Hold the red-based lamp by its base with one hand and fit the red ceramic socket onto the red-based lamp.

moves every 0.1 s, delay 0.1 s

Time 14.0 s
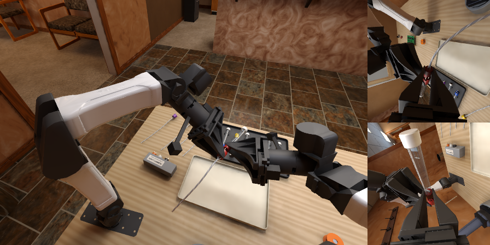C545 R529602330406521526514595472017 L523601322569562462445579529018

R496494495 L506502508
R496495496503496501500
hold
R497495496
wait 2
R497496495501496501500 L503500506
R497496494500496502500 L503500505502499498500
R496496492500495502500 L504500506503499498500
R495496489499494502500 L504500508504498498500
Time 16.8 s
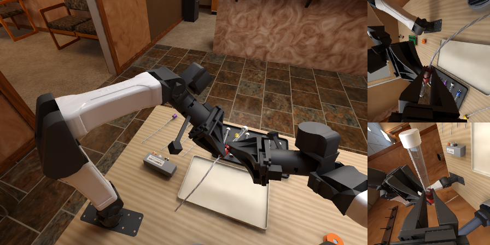C545 R529601330405521525514595473017 L523601323570560462447580529018

hold
hold
hold
hold
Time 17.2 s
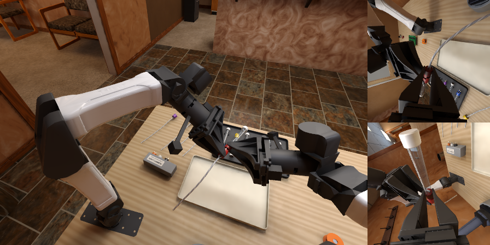C545 R529601330405521525514595473017 L523601323570560462447580529018

hold
R491495485499491503500 L508501514507498497500
R489493481499488504500 L512500519509497495500
R485490471498482506500 L517501529514496493500
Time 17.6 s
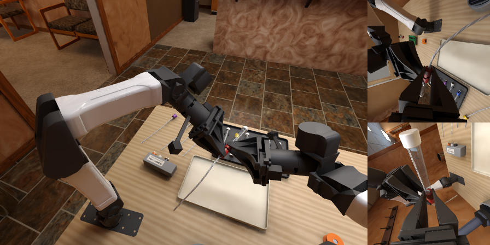C545 R529601329405521525514595473017 L523601323570560462447580528018

R480488461497476508500 L522502541521493491500
R476486450496470509500 L528502552527491489500
R472484439495463511500 L533502563532488487500
R470482428494457513500 L538500575538485486500
